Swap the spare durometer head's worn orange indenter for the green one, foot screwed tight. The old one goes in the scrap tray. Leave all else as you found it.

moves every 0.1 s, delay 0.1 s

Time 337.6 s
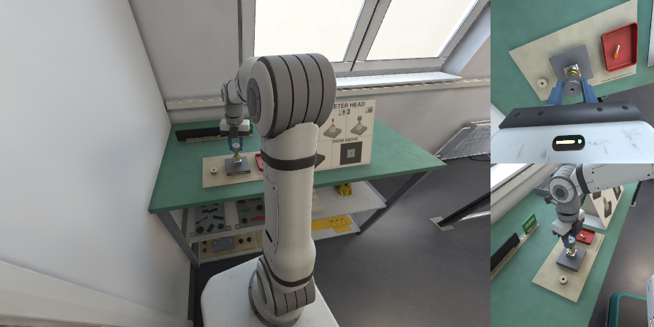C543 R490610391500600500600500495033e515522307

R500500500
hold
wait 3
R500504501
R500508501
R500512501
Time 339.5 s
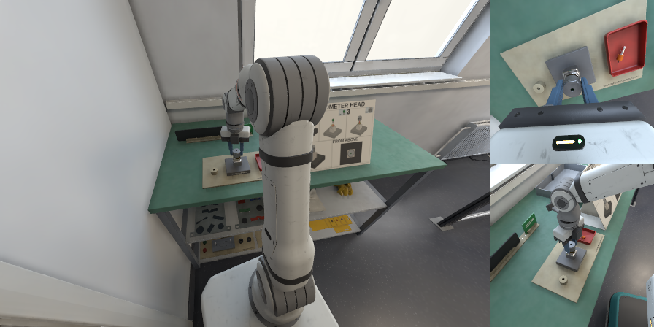C543 R490617391500600500600500495033e514523310

hold
R500500500
R500501500
R500502500
hold
hold
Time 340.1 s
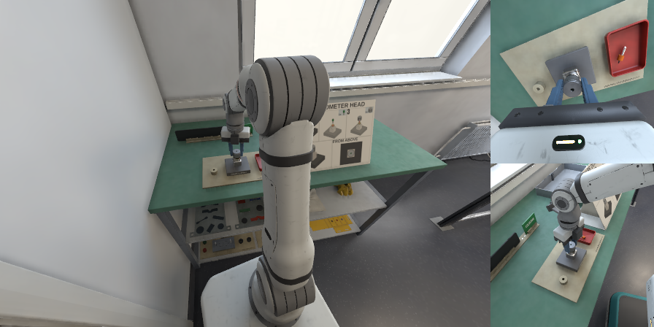C543 R490618392500600500600500495034e514523310

R500500500500523500500
R500500500501546500500
R500501500501555499500
R499501500500556499500
R499501500500557499500
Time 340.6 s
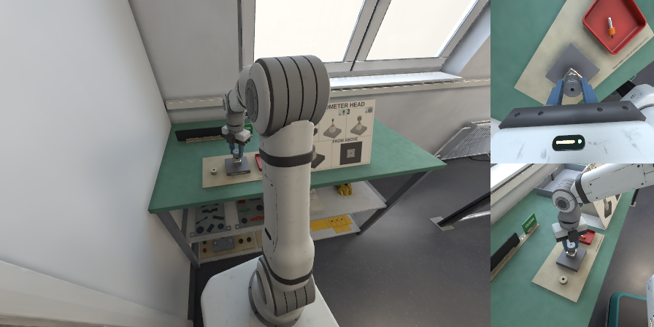C543 R490618392500600500570500429033e514523310

R499501500500556499500
R499501500500556499500
R498501501500556499500
R498501501500556499500
R498501501500556500500
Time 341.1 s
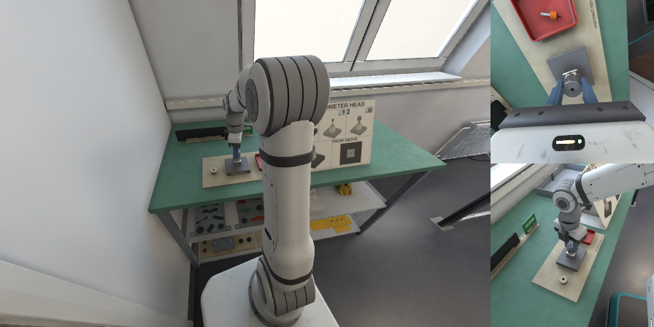C543 R490618391500600500484500401033e514523310

R498501502500557500500
R499501502501557500500
R499501502501556500500
R499501502501556499500
R499501503501556499500
